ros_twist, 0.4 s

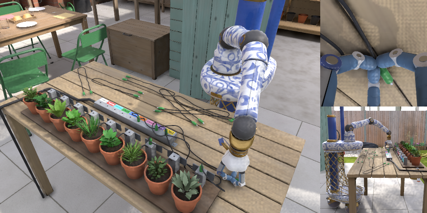R 589 288 0, 0 1 -100, -49 87 1, 0, tips 0 -4 133, 10 7 133, -7 4 132. Base. Camera 1185 421 736, -64 -49 -58, -60 80 -1

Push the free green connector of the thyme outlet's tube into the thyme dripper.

twist: {linear: {x: 0.000, y: -0.006, z: 0.062}, angular: {x: 0.02, y: 0.00, z: 0.02}}
gripper: {position: 0.000}
thumb: {thumb_x: 0.000, thumb_y: -0.003, thumb_z: 0.003}
index: {index_x: 0.007, index_y: 0.005, index_z: 0.007}
middle: {middle_x: -0.008, middle_y: 0.004, middle_z: 0.005}
cmd_vel: {linear: {x: 0.000, y: 0.000}, angular: {z: 0.000}}
